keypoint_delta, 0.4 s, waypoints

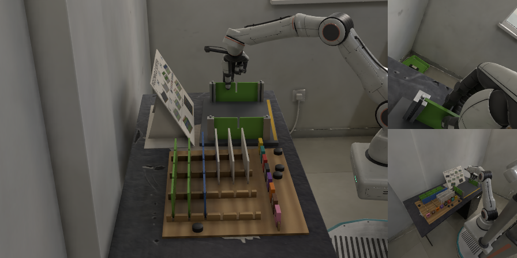R 125 841 2199, -6 100 8, 12 -7 99, 5, tips 21 52 177, 34 77 179, 9 79 178, -14 61 80, -31 59 72. Base. Camera 941, -1 43 90, 100 3 0

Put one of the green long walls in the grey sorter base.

R489461461500501484497499515t500493500i499510500m500508500r500497508l501498507 B500501500
